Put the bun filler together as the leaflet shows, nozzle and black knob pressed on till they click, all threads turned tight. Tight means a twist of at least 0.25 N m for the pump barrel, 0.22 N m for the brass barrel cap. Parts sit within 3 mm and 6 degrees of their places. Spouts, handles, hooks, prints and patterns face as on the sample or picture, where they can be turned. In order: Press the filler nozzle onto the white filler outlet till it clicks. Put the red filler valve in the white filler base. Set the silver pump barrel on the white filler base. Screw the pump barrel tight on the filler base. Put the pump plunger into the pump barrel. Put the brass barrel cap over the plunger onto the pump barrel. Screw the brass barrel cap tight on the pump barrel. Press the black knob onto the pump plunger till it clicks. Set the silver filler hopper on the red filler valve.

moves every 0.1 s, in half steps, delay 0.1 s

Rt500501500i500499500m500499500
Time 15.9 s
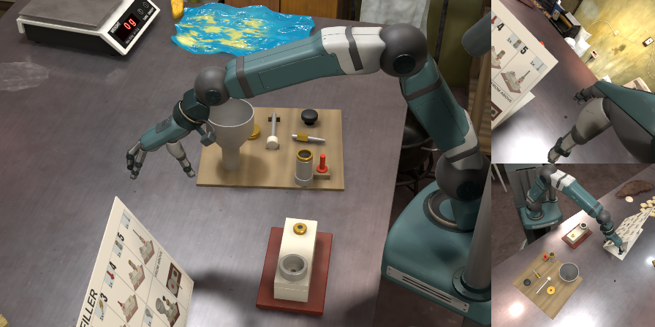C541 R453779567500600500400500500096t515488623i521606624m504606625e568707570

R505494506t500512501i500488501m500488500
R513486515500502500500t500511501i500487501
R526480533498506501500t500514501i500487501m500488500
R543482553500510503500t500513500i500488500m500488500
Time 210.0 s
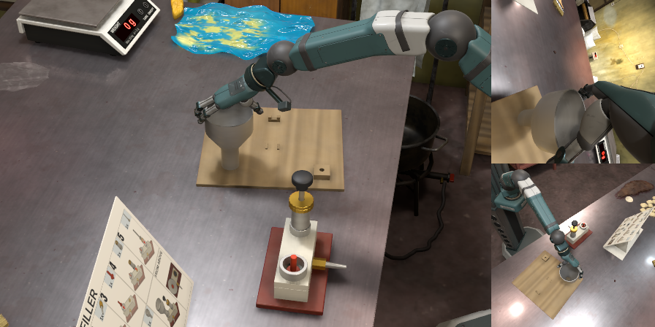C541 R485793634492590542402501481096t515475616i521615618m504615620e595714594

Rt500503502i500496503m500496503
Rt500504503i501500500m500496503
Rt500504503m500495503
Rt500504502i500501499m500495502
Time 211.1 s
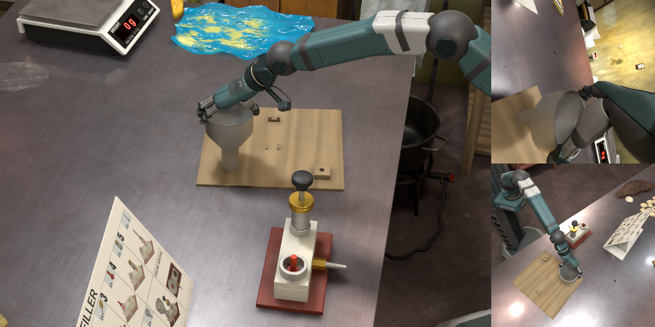C541 R485793634492590542402501481096t515484621i521611621m504609625e595714594

hold
R500492500
R500482500
R500476500
R500474500t498512502i500492502m500490501
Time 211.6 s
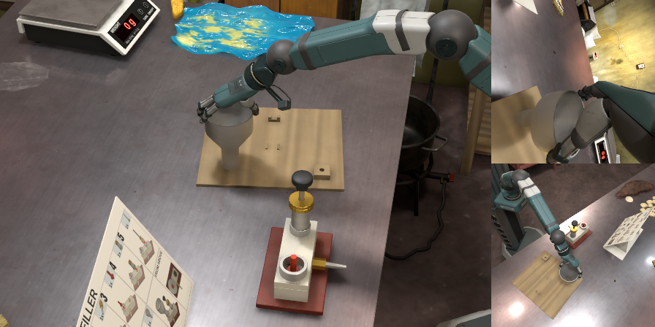C541 R485792634493591542402501481096t516485621i521611621m504609624e596714594

R500482500
R500488500
Rt496511502i499491503m501489502
hold
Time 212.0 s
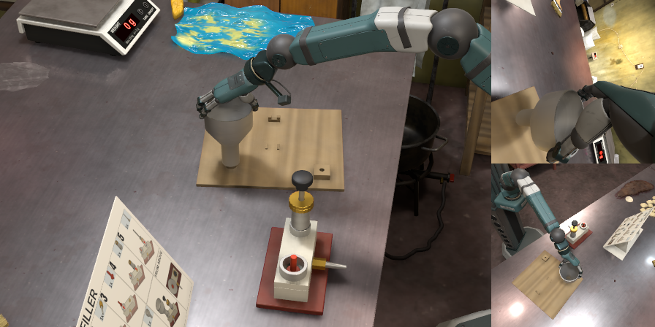C541 R485789634493590542402501481096t517487622i522612621m504610624e596713594

hold
hold
R503480497
R504460494501500502500
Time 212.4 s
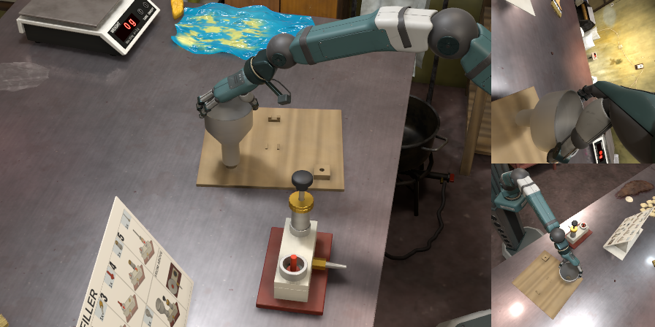C541 R485789634493590542402501481096t516486622i522611621m504610624e596713594

R508434485
R510416473499498503500t496510502m501488502
R516408459499496503500
R521408444499494503500
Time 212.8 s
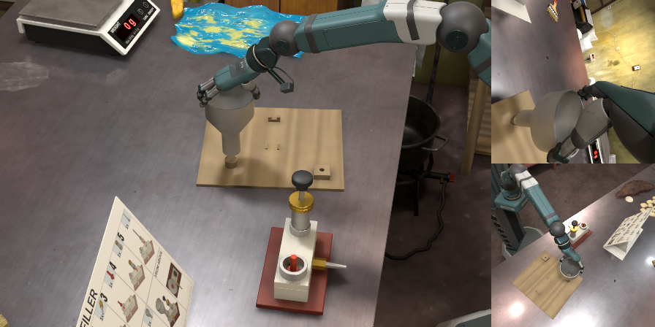C541 R486777631491590542402499480096t516486622i522611621m505610624e600707592

R526420428499492503500
R530436414499490504500
R532458402499488504500
R534474395497488505500
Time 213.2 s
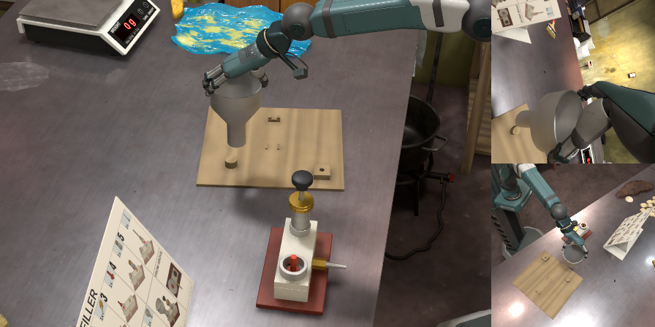C541 R491761617486590541403497475096t515486621i522611621m505610625e610697585

R534486394497486505500
R533492392497486505500
R533496392497486505500
R535498391497484505500
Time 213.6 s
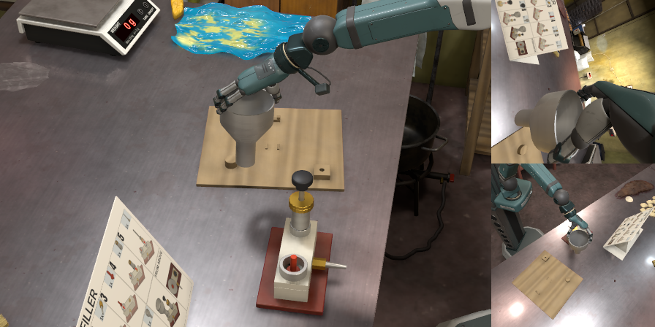C541 R498757595478590538407492465096t515486621i522611621m505610625e620689577

R535496391497484505500
R533496392497484503500
R533496392497484503500
R535498391495482504500
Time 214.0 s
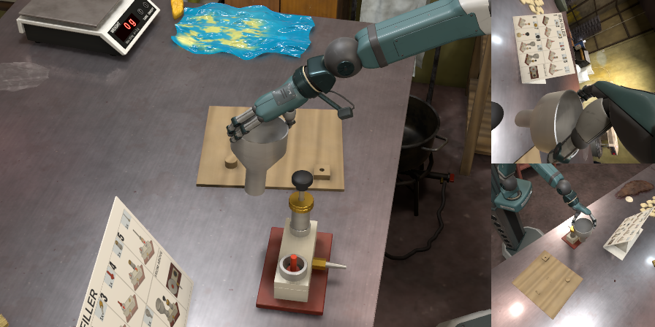C541 R505757569470590533413488453096t515486621i522611621m505610625e630684570

R539498392496482506500
R545502396496482506500
R556510409495484504500
R564520428497486503500
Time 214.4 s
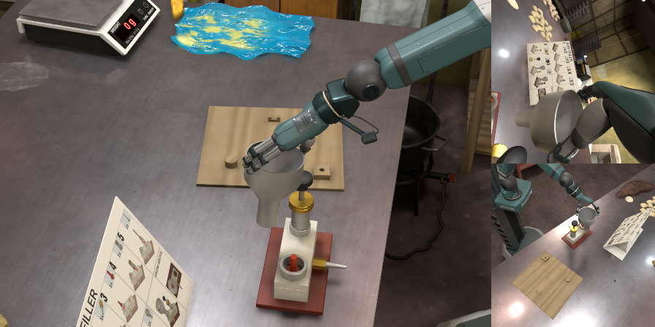C541 R512758549463589527419484444096t515486621i522611621m505610625e635682568

R556528454496490501500
R540532474
R521530489498498501500
R509524495
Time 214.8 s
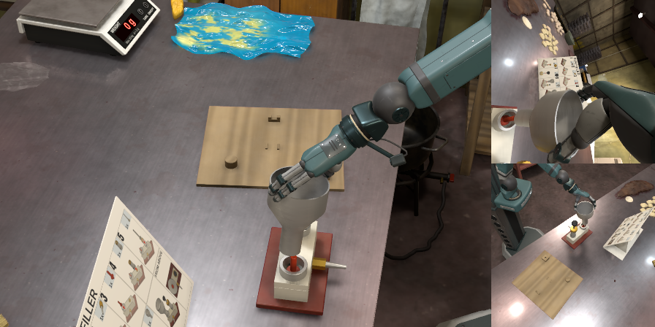C541 R523764539460589522424481438096t515486621i522611621m505610625e641681567

R504512499
R502502499
Rt498510502
hold
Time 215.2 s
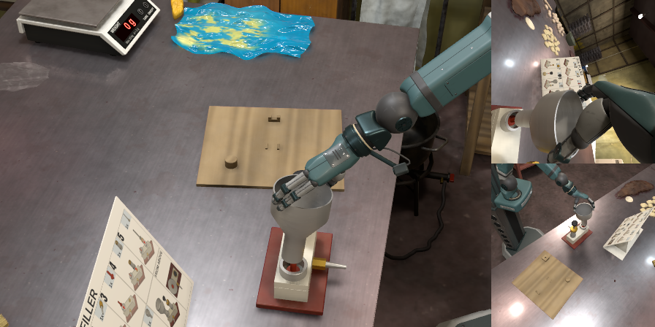C541 R524768538460589522424481438096t515486621i522611621m505610625e640681566

hold
R500496500500500500500
hold
hold
R502498499
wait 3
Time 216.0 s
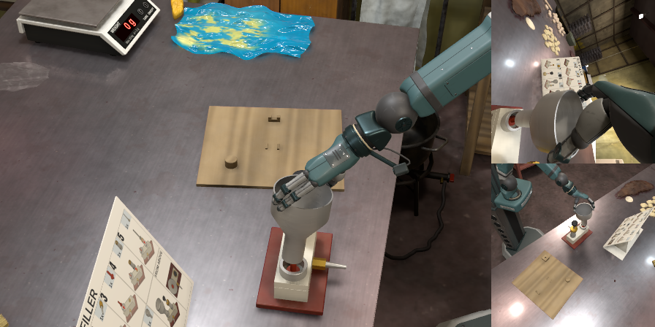C541 R524768538460589522424481438096t515486621i522611621m505609625e640681566

hold
hold
R502494499
hold
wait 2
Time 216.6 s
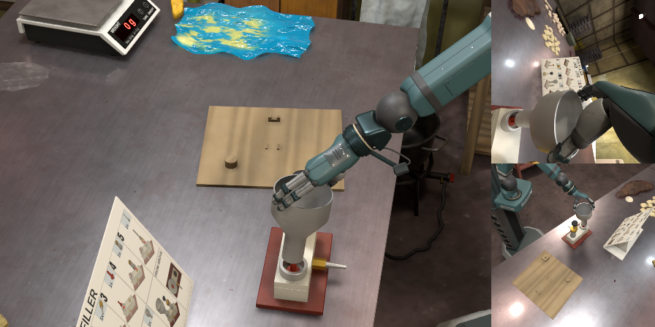C541 R525767538460589522424481438096t515486621i522611621m505609625e640681566

R502502499
R504508499499500503500
R504514499499500504500
R504516499499498504500
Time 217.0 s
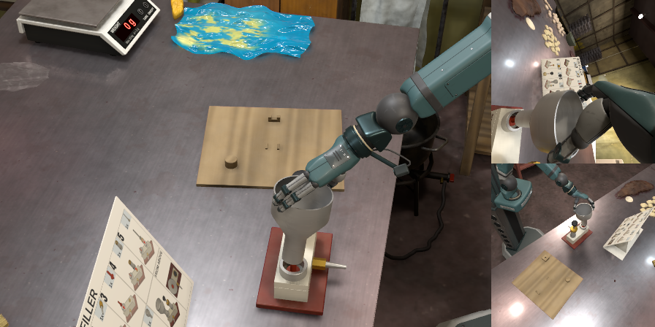C541 R525769538459589522424480438096t515486621i522611621m505609625e640681566

R504514499
R504514501
R506508504500500500500
R506500506501500497500t499509502i497492503m500487502
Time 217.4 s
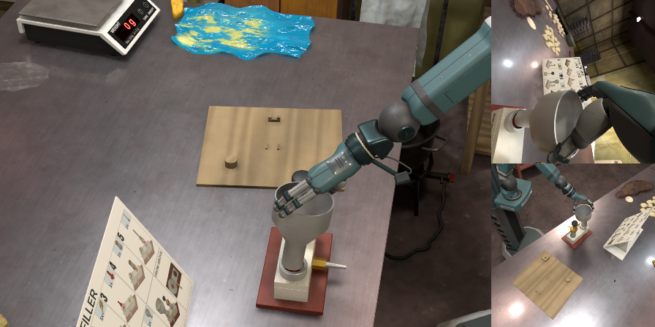C541 R525772538458588521425479438096t515486621i522611621m505609625e638681566

R503496501505496496500
R496498493508494493500
R487500486511490490500
R483500482515488489500
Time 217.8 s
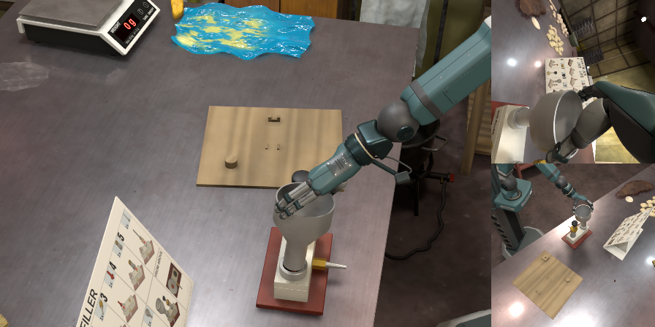C541 R525773538460588523426483435096t517485621i520611621m504609625e638682566

R483500482513488489500t495510502i500492502m502488501
R486502484509490490500
R492500490
R499498496502498499500
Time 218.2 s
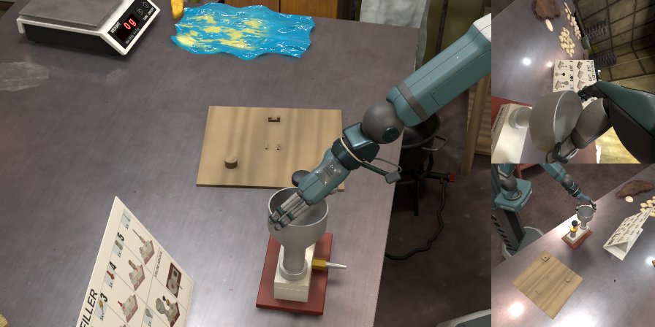C541 R522774534465589529431496428096t516485621i522610621m505609625e632684563

R502496499
hold
hold
R499500496501498497500
R496504495
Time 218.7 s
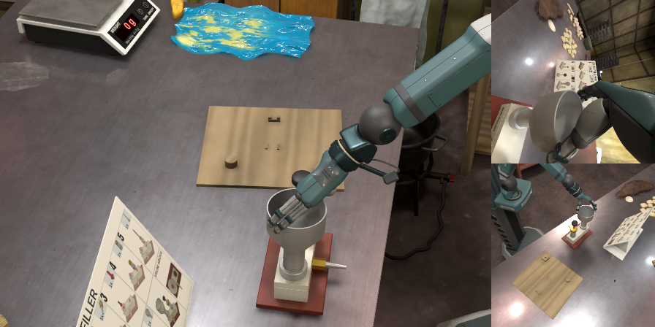C541 R521774534465589529431496428096t516485621i522610621m505609625e632684563

R497506497502498499500
R499506498
R502506499
R502508499
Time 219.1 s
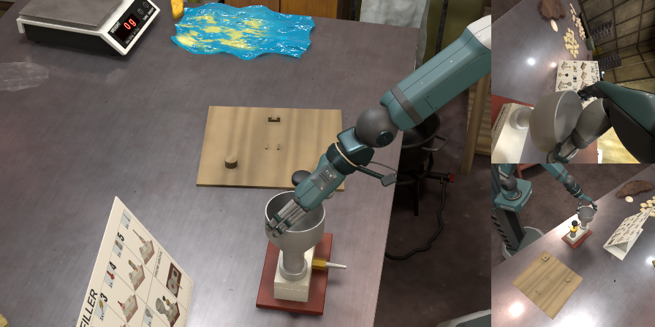C541 R521776533465589530432498427096t516485621i522610621m505609625e630685562

R500508500
R502504499
R502500499
hold
